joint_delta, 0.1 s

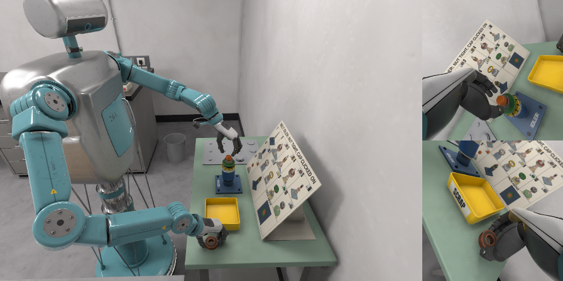R joints 28 51 -53 87 46 -34 12, 467 -299 836, 0 0 -100, 92 39 0, 41, tips 15 18 124, 21 75 126, 4 75 125. L joints 63 14 -70 84 35 -69 42, 544 1 1007, 0 0 -100, -92 39 0, 33, tips 14 -22 124, 22 -70 125, 4 -71 125. Torso joints 423. Base. Camera 482 -778 1552, -1 85 -53, 100 -1 -3

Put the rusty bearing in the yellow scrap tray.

R503518508535499477515484t501518496i499486497m500492498 L501547515565517474499503t500502500i499497500m500498500 B500500500
